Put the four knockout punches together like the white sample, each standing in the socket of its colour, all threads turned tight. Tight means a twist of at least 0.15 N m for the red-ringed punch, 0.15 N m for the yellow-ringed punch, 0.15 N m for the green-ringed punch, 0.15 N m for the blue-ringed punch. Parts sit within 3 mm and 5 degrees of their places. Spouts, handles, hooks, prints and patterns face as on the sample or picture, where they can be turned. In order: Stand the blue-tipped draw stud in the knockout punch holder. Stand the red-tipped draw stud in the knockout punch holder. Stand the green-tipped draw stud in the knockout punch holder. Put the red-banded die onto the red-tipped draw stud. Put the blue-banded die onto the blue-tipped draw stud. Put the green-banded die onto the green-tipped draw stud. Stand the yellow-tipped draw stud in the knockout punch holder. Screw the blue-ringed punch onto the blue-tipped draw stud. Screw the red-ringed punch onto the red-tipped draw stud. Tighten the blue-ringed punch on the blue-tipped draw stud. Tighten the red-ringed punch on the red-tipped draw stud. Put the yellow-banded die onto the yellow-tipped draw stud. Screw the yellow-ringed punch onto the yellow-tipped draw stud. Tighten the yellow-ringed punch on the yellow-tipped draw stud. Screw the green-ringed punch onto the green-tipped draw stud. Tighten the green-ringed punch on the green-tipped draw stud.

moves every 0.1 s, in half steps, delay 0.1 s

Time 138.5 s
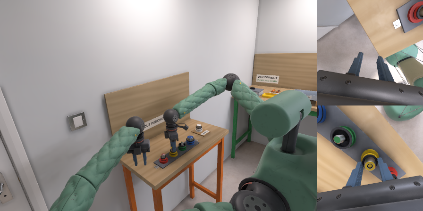C520 R509659486500600500526500403037e617575545 L465647438500600500600500499035e427611320

R503498500500388500500
R501496498500392500500
R503498500500390500500e489544514
R503498500500392500500
R503498500500390500500e492536511
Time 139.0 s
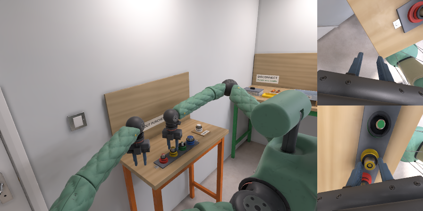C520 R509659486500600500597500474037e617586549 L465647438500600500600500499035e427611320

R503498500500388500500
R503498500500388500500e490538510
R503498500500388500500
R503498500500390500500e491536508
R503498500500390500500
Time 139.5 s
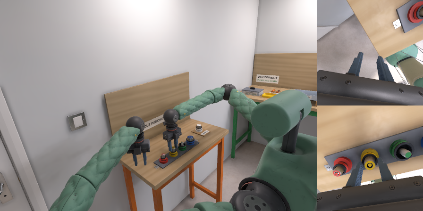C520 R509659486500600500570500571037e616594552 L465647438500600500600500499035e427611320

R503496500500396500500e491530506
R503498500500406500500
R503498500500430500500
R503498500500468500500
hold
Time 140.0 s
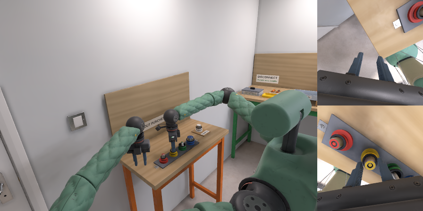C520 R509659486500600500497500600037e615601554 L465647438500600500600500499035e427611320

R504498498500500500500
R503498500
hold
R503496500500500500463
hold
hold
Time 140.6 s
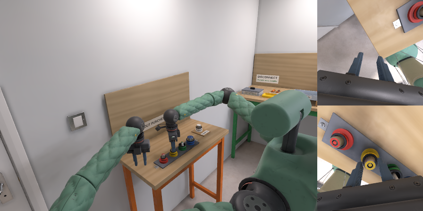C520 R509659486500600500496500600034e615601554 L465647438500600500600500499035e427611320

hold
R503498500500520500500
R503498500500554500500e495490496
R503498500500582500500
R503498500502598501500e499478494
